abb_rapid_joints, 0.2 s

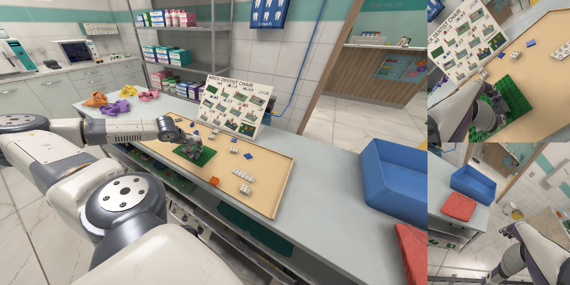R joints -50 80 98 115 94 -101 15, 350 -487 307, 0 0 -100, 100 0 0, 96, tips 15 -12 123, 21 106 124, 4 106 125, -13 107 122, -28 104 102. L joints 80 118 -96 127 63 -41 36, 344 515 38, 2 -1 -100, -96 -26 -1, 25, tips 15 -28 124, 23 -68 125, 6 -68 125, -10 -43 56, -22 -41 51. Torso joints 653. Base. Head 52 39. Camera 102 66 516, 48 61 -63, 78 -62 0
T_ROB_R: MoveAbsJ [-49.7,79.6,98.2,115.0,94.4,-100.5,15.0], vmax, fine, tool0;
T_ROB_R: g_MoveTo 96.0;
T_ROB_R: Set_thumb [14.9,-12.0,123.1];
T_ROB_R: Set_index [21.1,105.6,124.2];
T_ROB_R: Set_middle [3.9,106.3,125.3];
T_ROB_R: Set_ring [-12.6,106.7,121.6];
T_ROB_R: Set_little [-28.1,104.4,102.2];
T_ROB_L: MoveAbsJ [79.8,118.1,-96.4,126.7,63.4,-41.2,36.5], vmax, fine, tool0;
T_ROB_L: g_MoveTo 25.3;
T_ROB_L: Set_thumb [14.6,-27.7,124.3];
T_ROB_L: Set_index [22.8,-68.2,125.2];
T_ROB_L: Set_middle [5.9,-67.8,125.0];
T_ROB_L: Set_ring [-10.0,-43.1,55.8];
T_ROB_L: Set_little [-21.7,-41.3,51.3];
Set_torso [653.3];
Set_base [0.0,0.0,0.0];
Set_head [51.6,39.1];

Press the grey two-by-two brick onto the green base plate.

T_ROB_R: MoveAbsJ [-49.8,80.1,98.1,115.1,94.3,-100.5,15.5], vmax, fine, tool0;
T_ROB_L: MoveAbsJ [79.4,117.1,-98.8,125.6,61.3,-39.2,37.7], vmax, fine, tool0;
T_ROB_L: g_MoveTo 10.4;
T_ROB_L: Set_thumb [16.6,-61.7,110.3];
T_ROB_L: Set_index [21.1,-50.2,119.4];
T_ROB_L: Set_middle [5.9,-49.8,118.0];
T_ROB_L: Set_ring [-10.1,-43.4,55.6];
T_ROB_L: Set_little [-21.2,-40.8,51.1];
Set_base [0.0,-0.1,0.0];
